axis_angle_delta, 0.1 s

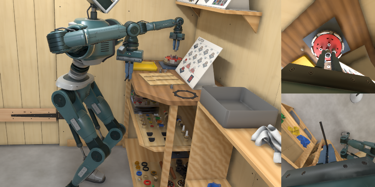R 382 -356 1026, 0 0 -100, -99 -13 0, 4. L 411 666 984, 0 -2 -100, 93 -36 1, 18. Base. Camera 758 -1472 1388, -25 90 -35, 95 30 7

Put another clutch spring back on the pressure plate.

right position: 0.0 0.0 0.1; gripper: 0.0
left position: 0.5 1.3 -1.4; rotation: 1.00 -0.01 -0.01 0.8; gripper: 0.0
base: 0.0 0.0 0.0
